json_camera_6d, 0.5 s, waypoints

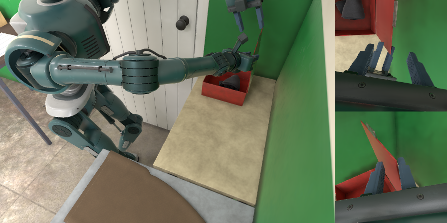R 318 -210 817, 76 -28 59, 64 46 -61, 25. L 298 -306 771, 44 69 58, 74 9 -67, 60. Base. Camera 752, -4 -66 -75
{"right": {"position": [0.318, -0.210, 0.817], "rotation": [0.103, -0.840, -0.533, 0.644, 0.465, -0.607], "gripper": 0.025}, "left": {"position": [0.298, -0.306, 0.771], "rotation": [0.516, -0.718, 0.467, 0.736, 0.093, -0.671], "gripper": 0.060}, "base": [0.000, 0.000, 0.000]}

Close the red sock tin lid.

{"right": {"position": [0.273, -0.215, 0.844], "rotation": [-0.153, -0.938, -0.311, 0.692, 0.123, -0.711], "gripper": 0.025}, "left": {"position": [0.297, -0.306, 0.771], "rotation": [0.516, -0.718, 0.467, 0.736, 0.092, -0.671], "gripper": 0.060}, "base": [0.000, 0.000, 0.000]}
